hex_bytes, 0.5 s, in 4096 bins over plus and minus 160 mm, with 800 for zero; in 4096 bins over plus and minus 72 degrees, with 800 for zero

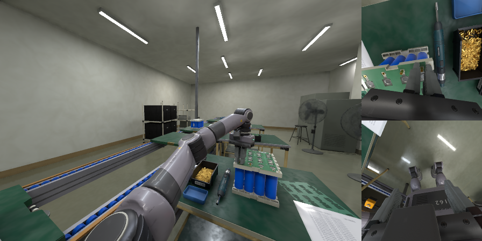R 263 48 11, 0 100 0, 30 0 -95, 94. L 275 243 537, -1 100 0, -65 -1 76, 12. Camera 407, 0 11 99, 100 0 0

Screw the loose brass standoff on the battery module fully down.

8008008008008008000007FF8008007FF8082E9DE9
